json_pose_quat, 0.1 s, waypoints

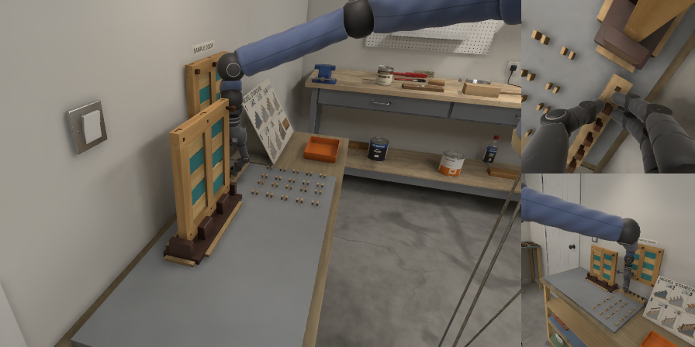R 886 -382 70, 2 0 -100, 89 45 2, 9, tips 0 -17 176, 15 15 178, -15 15 178. Base. Camera 492 643 637, 23 -85 -46, -96 -28 4
{"arm": {"position": [0.886, -0.382, 0.070], "rotation": [0.009, 0.525, 0.851, 0.006], "gripper": 0.009, "thumb": [0.000, -0.017, 0.176], "index": [0.015, 0.015, 0.178], "middle": [-0.015, 0.015, 0.178]}, "base": [0.000, 0.000, 0.000]}

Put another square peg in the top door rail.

{"arm": {"position": [0.886, -0.381, 0.071], "rotation": [0.005, 0.525, 0.851, 0.005], "gripper": 0.000, "thumb": [0.000, -0.010, 0.173], "index": [0.015, 0.009, 0.176], "middle": [-0.015, 0.009, 0.175]}}
